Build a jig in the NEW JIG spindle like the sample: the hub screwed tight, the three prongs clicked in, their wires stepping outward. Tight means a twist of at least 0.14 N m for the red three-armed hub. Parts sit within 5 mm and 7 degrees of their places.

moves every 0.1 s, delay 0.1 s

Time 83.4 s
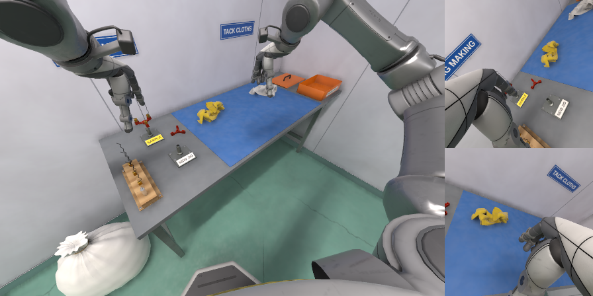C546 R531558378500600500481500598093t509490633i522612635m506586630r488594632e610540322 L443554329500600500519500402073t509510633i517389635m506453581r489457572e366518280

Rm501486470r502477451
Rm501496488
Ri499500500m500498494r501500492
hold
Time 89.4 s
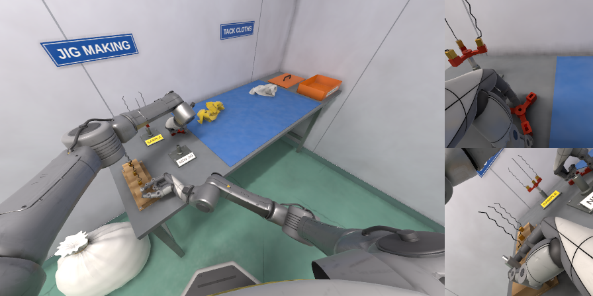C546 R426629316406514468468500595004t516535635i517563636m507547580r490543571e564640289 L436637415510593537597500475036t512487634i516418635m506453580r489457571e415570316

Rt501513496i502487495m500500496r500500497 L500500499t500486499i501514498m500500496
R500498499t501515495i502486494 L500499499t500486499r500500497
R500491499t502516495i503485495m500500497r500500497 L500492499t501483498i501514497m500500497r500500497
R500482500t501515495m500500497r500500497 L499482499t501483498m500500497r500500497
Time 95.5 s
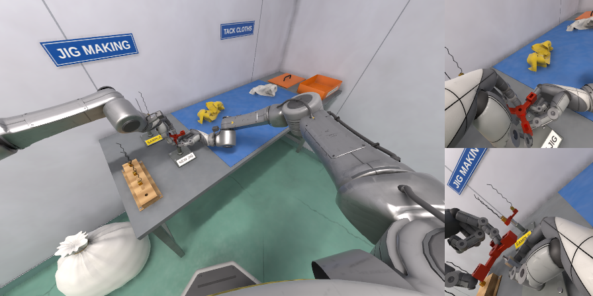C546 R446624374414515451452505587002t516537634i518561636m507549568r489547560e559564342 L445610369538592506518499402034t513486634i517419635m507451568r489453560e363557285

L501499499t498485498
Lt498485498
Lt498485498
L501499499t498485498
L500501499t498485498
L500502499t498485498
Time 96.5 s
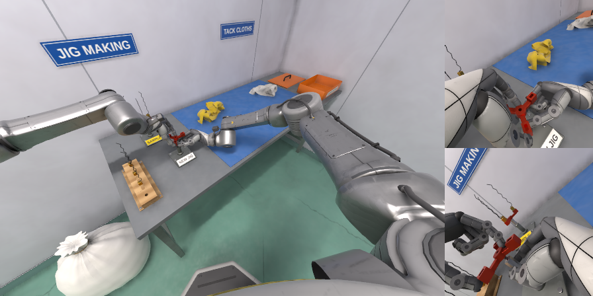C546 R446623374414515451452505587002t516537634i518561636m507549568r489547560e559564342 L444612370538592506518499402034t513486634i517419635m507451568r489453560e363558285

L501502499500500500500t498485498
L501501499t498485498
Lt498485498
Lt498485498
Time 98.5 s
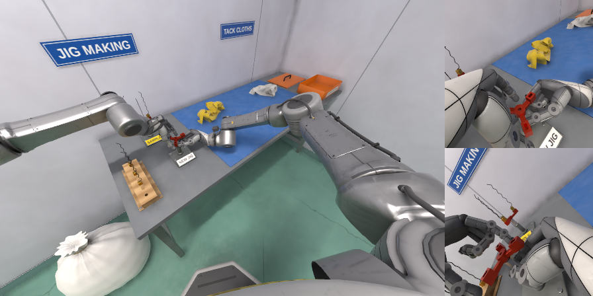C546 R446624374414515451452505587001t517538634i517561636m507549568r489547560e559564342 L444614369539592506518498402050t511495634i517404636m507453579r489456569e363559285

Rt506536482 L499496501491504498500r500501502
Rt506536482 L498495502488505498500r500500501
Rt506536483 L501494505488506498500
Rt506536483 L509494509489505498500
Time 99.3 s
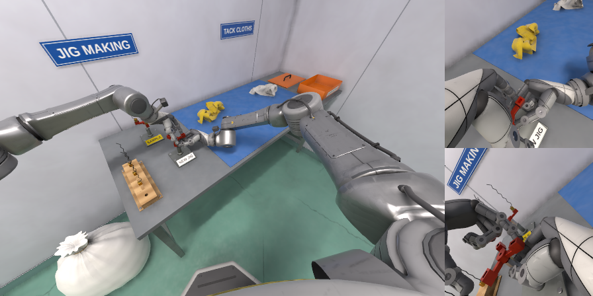C546 R446624374414515451452505587001t516538634i518561636m507549568r489547560e559564341 L451611370542588480508475404050t511494634i516404636m507453580r489457571e370558292

Rt506536482 L505499457i500501500
Rt506536482 L484499458
Rt506536482 L465499471i499502500
Rt506536483 L454500492
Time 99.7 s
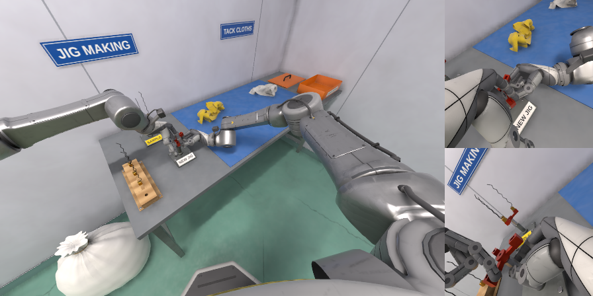C546 R446623374414515451452505587001t516538634i518561636m507549568r489547560e559564342 L450611354542589481508476403050t511494634i517403635m507453580r489457571e364556286

R501499500t506536483 L457500515i499502500
Rt506536483 L470500534
Rt506536483 L491500543i500499500
Rt506536483 L515500543
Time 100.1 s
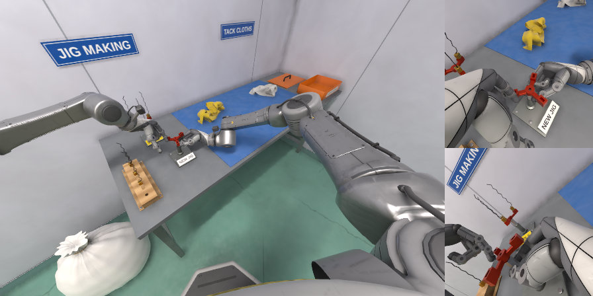C546 R446624375414515452452505587001t516538634i517561636m507549568r489547560e559564342 L435611363543588480507475404048t511494634i516407636m507453580r489457571e359557279

Rt506536483 L534499531
Rt506536483 L547498512i500497499
Rt506536483 L546498490
Rt506536483 L536499468e502493503
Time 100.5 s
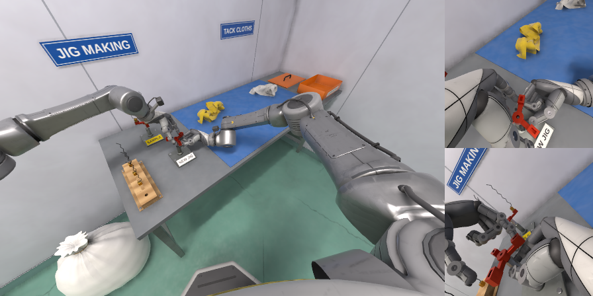C546 R446623374414515451452505587001t516538634i518561636m507549568r489547560e559564341 L449611372542588480507474404049t511494634i516404635m507453580r489457571e369559292

Rt506536483 L516499456
Rt506536482 L493499453
Rt506536483 L472499463i500502501
Rt506536483 L458500481
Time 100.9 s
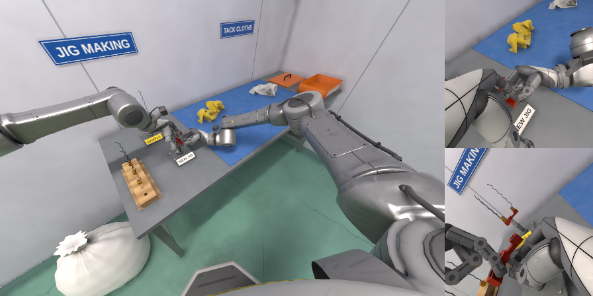C546 R446622374414515451452505587001t516538634i518561636m507549568r489547560e559563342 L452610355542589481508476403050t511494634i516402635m507453580r489457571e365554288

Rt506536483 L455499503i500502501
Rt506536483 L462500526i500501500
Rt506536483 L480500540
Rt506536483 L504500545
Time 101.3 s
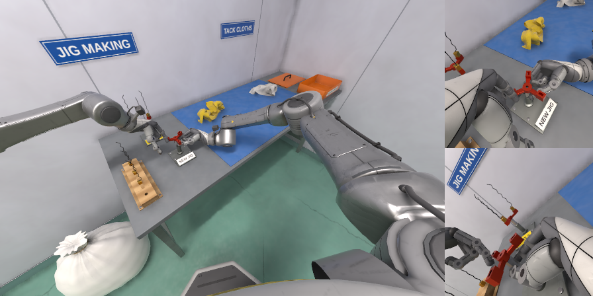C546 R446622375414515452452505587001t516538634i517561636m507549568r489547560e559564342 L435610360542588480508475403048t511494634i516406636m507453580r489457571e358555279

Rt506536483 L525499538
Rt506536483 L542499522i500498500
Rt506536483 L547498500i500498500
Rt506536483 L543498477
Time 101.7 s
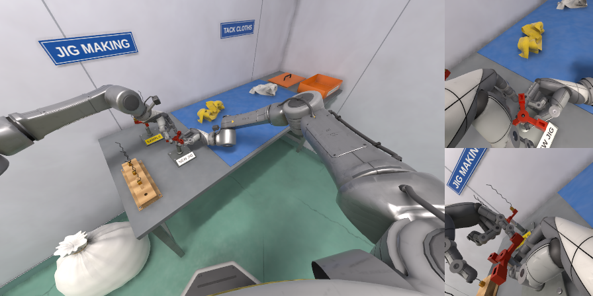C546 R446622374414515451452505587001t516538634i517561636m507549568r489547560e559563341 L446610373542588480507474404049t511494634i516405635m507453580r489457571e368557291

Rt506536483 L527498461
Rt506536483 L504499453
Rt506536483 L482500457e476493473
Rt506536483 L463500471
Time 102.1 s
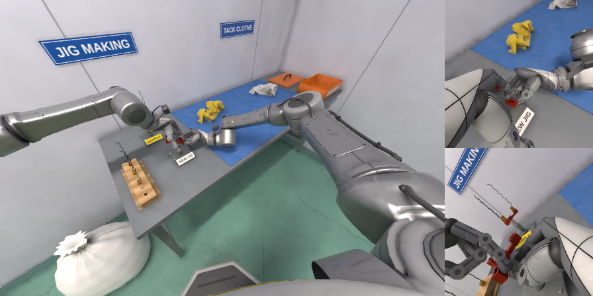C546 R446622374414515451452505587001t516538634i518561636m507549568r489547560e559564342 L453610357542589481508476403050t511494634i516403635m507453580r489457571e367555289

Rt506536483 L455500492i500502500
Rt506536483 L457500516
Rt506536483 L470499534
Rt506536483 L492500545
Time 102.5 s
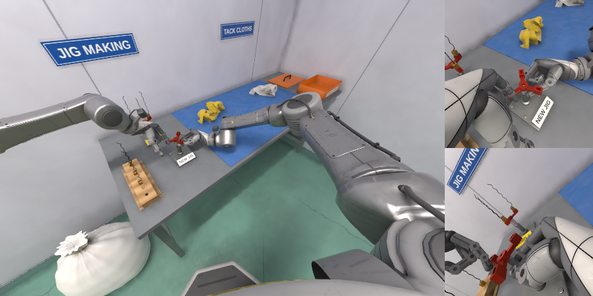C546 R446623375414515452452505587001t516538634i517561636m507549568r489547560e559564342 L436611358542588481508475403048t511494634i517406635m507453580r489457571e358554278

Rt506536483 L515500543
Rt506536483 L536499531
Rt506536483 L546498511i500498500
Rt506536483 L547498487
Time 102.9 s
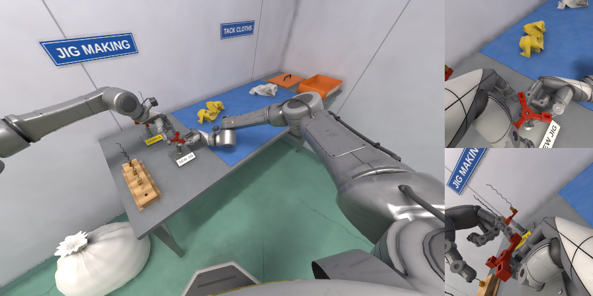C546 R446623374414515451452505587001t516538634i517561636m507549568r489547560e559564341 L444611373543588480507474404049t511494634i516405635m507453580r489457571e367557289

Rt506536483 L535498468
Rt506536483 L515499455
Rt506536483 L492499454
Rt506536483 L470499463
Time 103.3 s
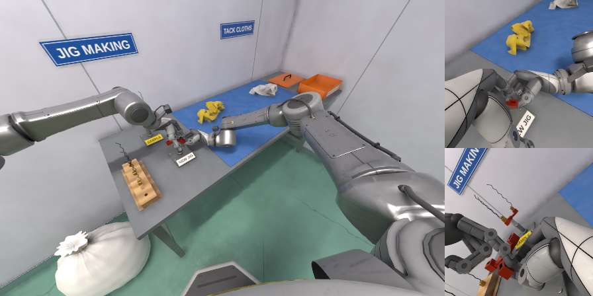C546 R446623374414515451452505587001t516538634i518561636m507549568r489547560e558564342 L454611359542589481508476403050t511494634i516403635m507453580r489457571e368555291

Rt506536483 L458500482i500502500e474495468
Rt506536483 L454500505e484499478
Rt506536483 L463500526
Rt506536483 L482499541
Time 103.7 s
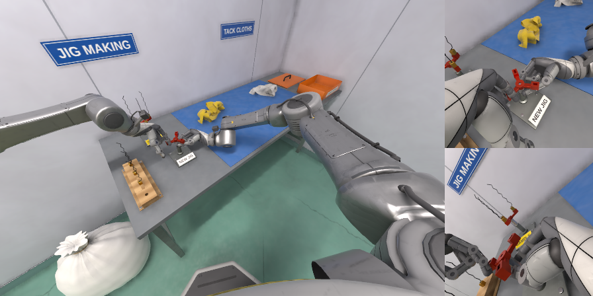C546 R446623375414515452452505587001t516538634i517561636m507549568r489547560e559564342 L438612356542589481508475403049t511494634i517406635m507453580r489457571e358553279

Rt506536483 L502500544
Rt506536483 L520499535
Rt506536483 L529499520i500498500
Rt506536483 L528498507
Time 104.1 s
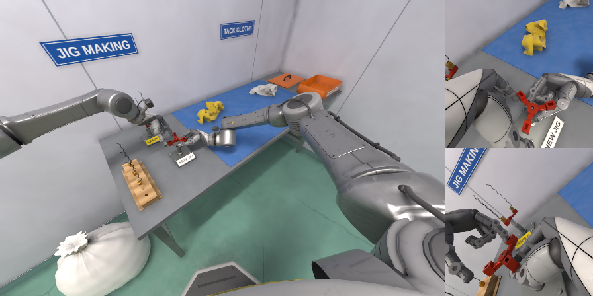C546 R446623374414515452452505587001t516538634i517561636m507549568r489547560e559564341 L440612372542588480507474404048t511494634i516406635m507453580r489457571e365557287

Rt506536483 L522498499i500498500
Rt506536483 L517498495
Rt506536483 L512499495
Rt506537483 L510499495
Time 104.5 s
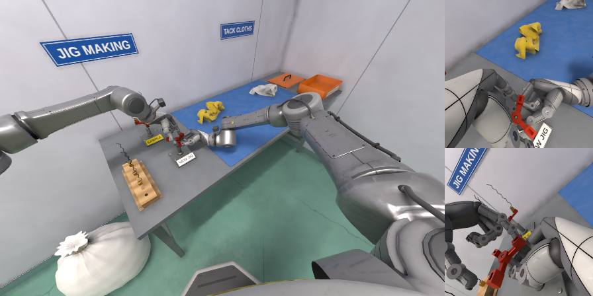C546 R446623374414515452452505587001t516537634i518560635m507548568r489547560e559564342 L448612372542589480508475404050t511494634i515403635m507453580r489457571e370556292

Rt506537482 L508499496i501501501
Rt507538482 L505499497i501502501
Rt507538481 L501499498i502504501
Rt507538482 L496500500
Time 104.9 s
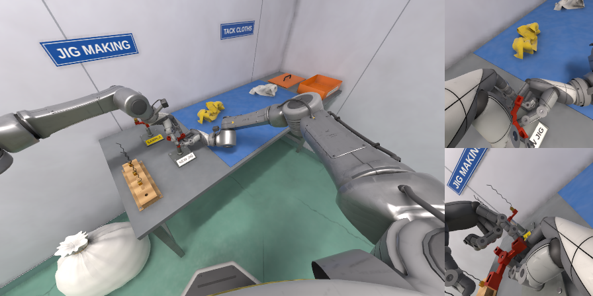C546 R446623374414515452452505588001t516536634i518559635m507548568r489547560e559564342 L450612371542589481508475403051t511494634i515401635m507453580r489457571e370556293

L492500502i502505500
Rt507538482 L489499502i502505500
Rt507538482 L489499501i501503500
Li500499500
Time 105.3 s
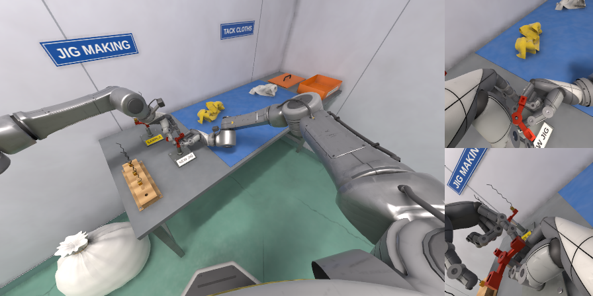C546 R446623374414515451452505587001t516536634i518560635m507548568r489547560e559564342 L446612372542588480508475403048t511494634i517406636m507453580r489457571e369556292

Li499498500
hold
hold
Rt507539480i508463477 L506499498
Rt507540480i508462477 L512499497
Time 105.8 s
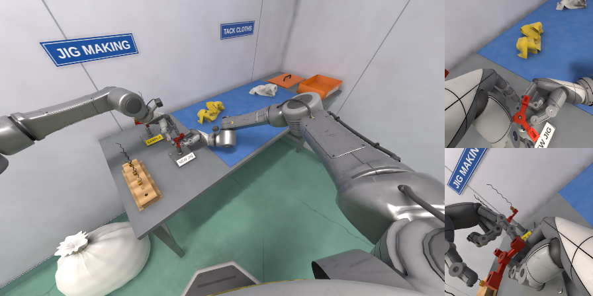C546 R446623374414515451452505587001t516536634i518560635m507548568r489547560e559564342 L445612372542588480508475403049t511494634i517405636m507453580r489457571e369557291

Rt507540480 L516499495
Rt507540480 L516499492
Rt507540480 L514498491
Rt507541479 L511499490
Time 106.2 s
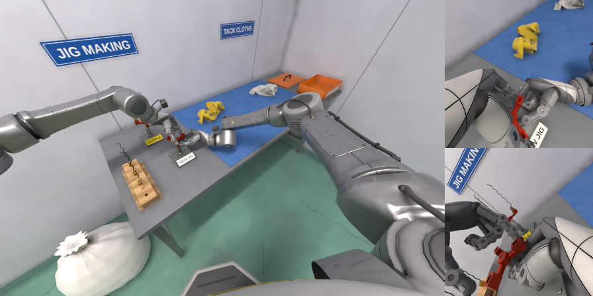C546 R446623374414515452452505587001t516536634i518559635m507548568r489547560e559564341 L450612371542589481508475404050t511494634i515402635m507453580r489457571e370556293

L508499491i502505500
L507499492
Li503509501
L503499497i503511502
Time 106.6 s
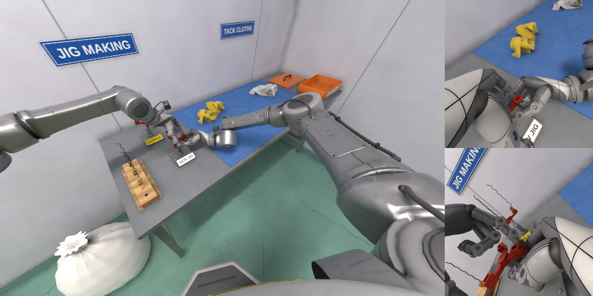C546 R446623374414515452452505588002t516536634i518559635m507548568r489547560e559564341 L453612368542589481509475403053t511494634i514397634m507453580r489457571e370555292

L500499501i504513502
L498499504i504514502
L495499506i503513501
L493499506i502511501
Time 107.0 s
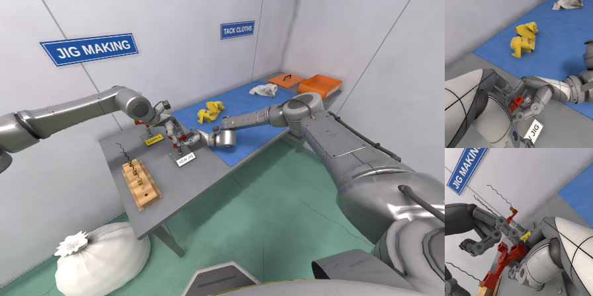C546 R446623374414515452452505588002t516536634i518559635m507548568r489547560e559564341 L452612369542589481509475404050t511494634i516402635m507453580r489457571e370556293

L495498503i501508500
hold
Li500502500
Li499500500
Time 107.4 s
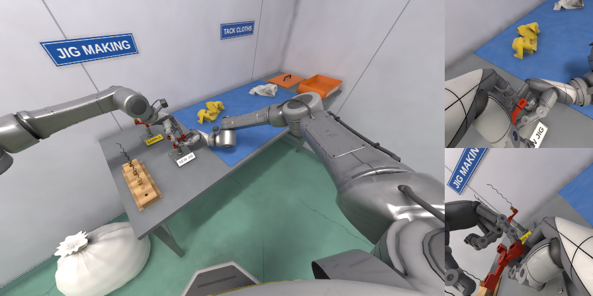C546 R446623374414515452452505587001t516536634i518559635m507548568r489547560e559564342 L450612371542589480508475404046t511494634i518411636m507453580r489457571e370556293

Rt506532486i506471485 Li499498500
Rt502512497i502489496 L500499500i499498500
Rt500499500i500501500 L499498500i499497500
L499491500i499497500
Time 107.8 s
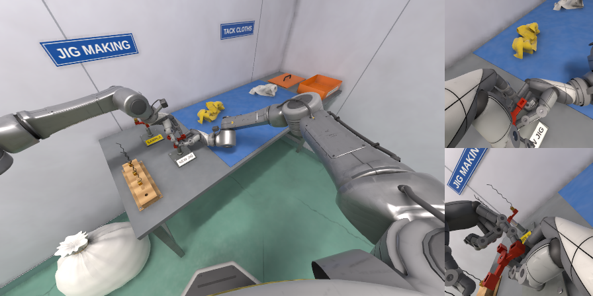C546 R446623374414515452452505587002t516536634i517560635m507548568r489547560e559564342 L449612371542588480508475403047t511494634i517409636m507453580r489457571e370556293

R502499499t500499500 L500482499i499496500
R507498502i500500499 L501471499
R514496507t500498499i500502499 L499463497
R523494512t499495499i499507499m500499503r500498503 L490459491500497501500
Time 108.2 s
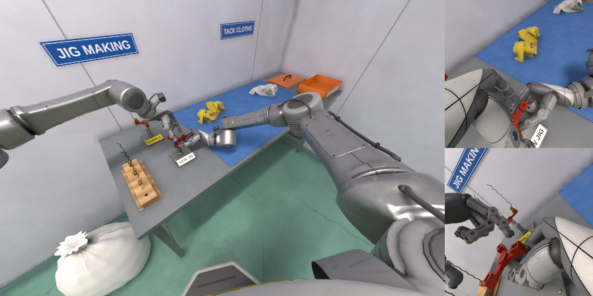C546 R447623375414515451452505587005t516533635i518562635m507548568r489547560e559564342 L449605371542588481508475403049t511494634i516405636m507453580r489457571e370553292

R527492514t499493499i499512500m500500505r500497507 L479461484500494501500
R520487509502500496500t499492500i499512501m500499509r500497508 L467473476501492501500
R505481502505500492500t499496500i499508501r500498507 L458488470501490501500e473486464
R484479491508500488500m500501504r500500505 L454497468501488501500e471489457
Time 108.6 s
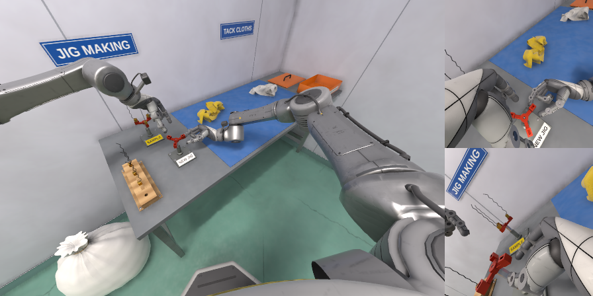C546 R456620380414517452452505587016t515527634i517572635m507548573r489544566e563559341 L441590366543589485515476404049t511494634i516404636m507453580r489457571e363544284

R467479481509499485500m500500502r500500503 L454500468501488501500e474491456
R459480476510498484500m500500502 L454502468500488501500e476493454
R458480476511496485500m500500502 L455501468500488501500e481492456
R455484473510495486500 L456502467501489501500e484491454
